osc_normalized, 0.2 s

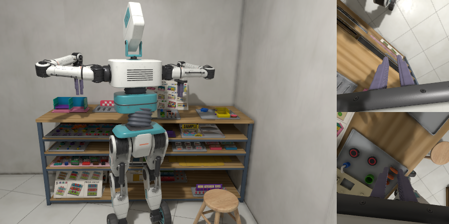R 287 -468 186, 0 0 -100, -99 -13 0, 24. L 350 331 240, 0 0 -100, -48 88 0, 22. Base. Camera -1474 453 565, 88 -41 -26, -41 -91 2

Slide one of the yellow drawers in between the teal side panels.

[-0.059, -0.134, -0.049, 0.004, -0.002, -0.225, 0.62, 0.000, 0.000, 0.000, 0.000, 0.000, 0.000, 0.66, 0.000, 0.000, 0.000]
